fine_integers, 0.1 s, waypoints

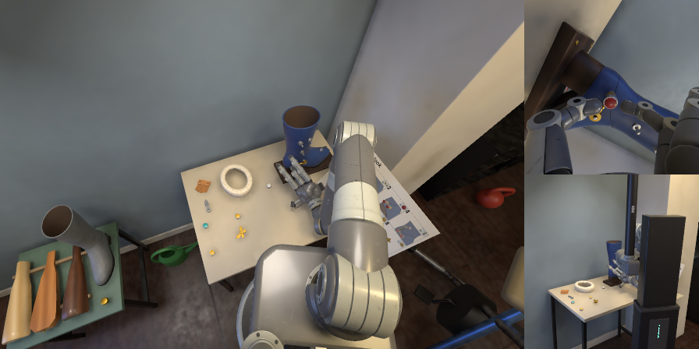R 590 59 115, 90 43 1, -26 51 82, 28, tips 0 -27 158, 30 125 157, 0 24 161, -30 124 157. Base. Head 5 59. Camera 8 163 1003, 51 5 -86, 9 -100 0
58993,5929,11479,4243,16144,10953,2811,0,-2718,15826,3034,12462,15711,0,2423,16072,-3034,12407,15730,0,0,0,874,10276

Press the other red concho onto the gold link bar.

57540,5300,11978,4244,16145,10952,2830,0,-2706,15823,3034,12379,15825,0,2437,16063,-3034,12339,15798,32,0,8,840,10258
